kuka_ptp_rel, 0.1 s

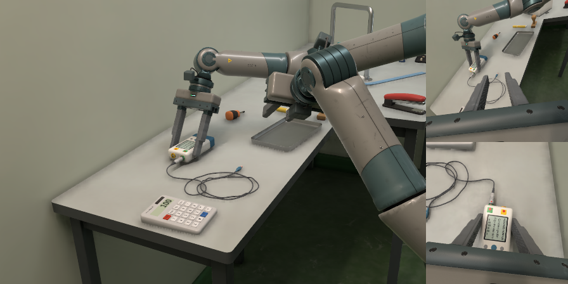R joints 56 42 -37 58 -104 78 -49, 784 -432 827, 33 38 -86, 76 -65 0, 69. L joints 51 9 -38 107 -111 81 -31, 588 -142 1019, 10 -83 -55, -97 4 -25, 40. Torso joints 669. Camera 815 773 1354, -8 -92 -39, -99 11 -5

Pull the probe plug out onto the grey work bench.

R: PTP_REL {A1 -0.16, A2 1.41, A3 0.44, A4 3.03, A5 0.89, A6 0.99, A7 0.61}
R: GRIP(59.1)
L: PTP_REL {A1 1.54, A2 -1.69, A3 -1.77, A4 -2.21, A5 -0.88, A6 0.55, A7 -0.17}
